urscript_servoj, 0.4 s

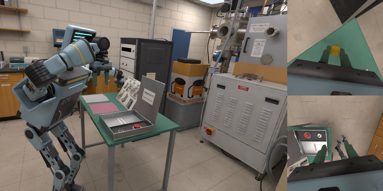R joints 151 39 -87 85 -62 116 -92, 467 -234 405, 0 0 -100, -56 -83 0, 56. L joints 99 102 -88 52 -85 73 -143, 196 873 68, 1 17 -99, 100 -6 0, 31. Torso joints 419. Base. Camera 846 -1036 625, -16 94 -30, 98 19 8
servoj([2.6359, 0.6753, -1.5231, 1.4867, -1.0868, 2.0218, -1.6090]) # right
rq_move(126) # right
servoj([1.7227, 1.7760, -1.5277, 0.9098, -1.4822, 1.2813, -2.4894]) # left
rq_move(184) # left
set_torso([0.419])
set_base([0.000, 0.000, 0.0000])

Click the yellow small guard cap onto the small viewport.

servoj([2.6344, 0.6757, -1.5237, 1.4876, -1.0873, 2.0203, -1.6089]) # right
servoj([1.7504, 1.9660, -1.3832, 1.3615, -1.6063, 1.4530, -2.1148]) # left
rq_move(255) # left
set_base([0.000, 0.000, -0.0001])
